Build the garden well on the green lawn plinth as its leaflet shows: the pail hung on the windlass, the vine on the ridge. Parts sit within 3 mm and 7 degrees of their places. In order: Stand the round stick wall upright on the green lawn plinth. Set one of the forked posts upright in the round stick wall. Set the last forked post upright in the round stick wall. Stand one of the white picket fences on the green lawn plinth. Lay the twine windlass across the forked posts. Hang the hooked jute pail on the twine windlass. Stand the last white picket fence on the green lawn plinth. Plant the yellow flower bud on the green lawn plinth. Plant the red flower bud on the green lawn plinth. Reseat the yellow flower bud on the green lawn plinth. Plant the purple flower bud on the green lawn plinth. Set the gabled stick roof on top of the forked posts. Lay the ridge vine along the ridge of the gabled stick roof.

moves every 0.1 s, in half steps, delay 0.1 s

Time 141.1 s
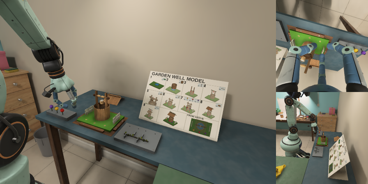C522 R420574397515597518423500564033t500475647i521512646m479513647e423460315

R413500565500514503500
R414502564500514503500
R414504564501512501500
R416512562504512496500
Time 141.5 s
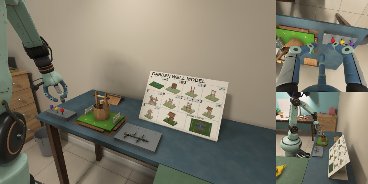C522 R401574410516598516431499572033t500475647i521512646m479513647e420463333

R420522558510514490500
R439534543516512482500
R461542526520508478500
R480538514519504479500
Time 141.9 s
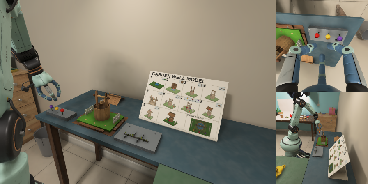C522 R386580421528594521438501578033t500475647i521512646m479513647e410468349

R490532504516502482500
R496524501513502487500
R497516500509500492500
R500508500506500494500
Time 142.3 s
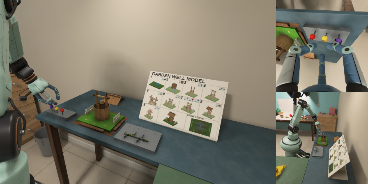C522 R384586422539587530440500580033t500475647i521512646m479513647e402472355

hold
hold
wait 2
R501516499
R501532499
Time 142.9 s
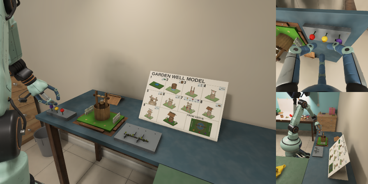C522 R384587422541586532440499580033t500475647i521512646m479513647e401473356

R501536501
R500534500
R500528500
R500522500
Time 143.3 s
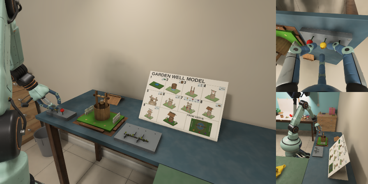C522 R385594422541586532440499580033t500475647i521512646m479513647e398476360

hold
hold
hold
Rt500506500i496498500m504497500
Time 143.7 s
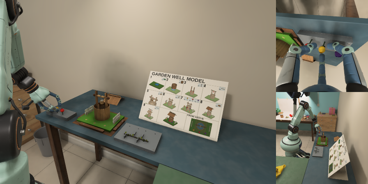C522 R385597422541586532440499580033t500475647i521512646m479513647e397477362

R500502500
Rt500506500i496497500m505497500
Rt500505500i496497500m505497500
Ri496497500m504498500
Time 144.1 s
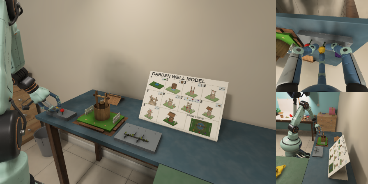C522 R385597422541586532440499580022t500482647i517510646m483510647e397477362

Rt500503499i497498499m504498499
Rt500503498
Rm503499498
Rt500502499
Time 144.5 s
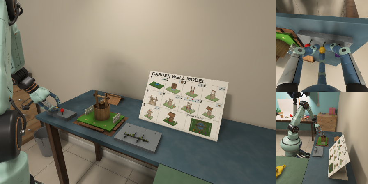C522 R385597422541586532440499580017t500484646i515509646m485508647e397477362

hold
hold
Rt500501500i499500500m501499500
hold
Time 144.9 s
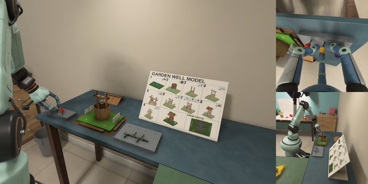C522 R385597422541586532440499580017t500484646i515509646m486509646e397477362

hold
hold
Ri499499500
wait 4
R501480499
